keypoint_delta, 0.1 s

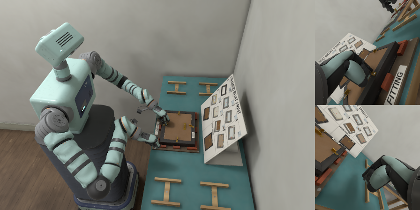R -46 915 629, 32 94 -10, 89 -34 -30, 0, tips 18 37 68, 15 40 104, 5 37 63. L 4 975 831, 33 90 -26, -71 43 56, 0, tips 18 -37 68, 14 -42 105, 5 -37 63. Base. Camera 1017, -3 70 71, 100 4 0

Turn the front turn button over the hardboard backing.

R500500501501500500501500500t501500500i500499500m500500500 L500498496501500501501500501t500500500i499497500m500500500
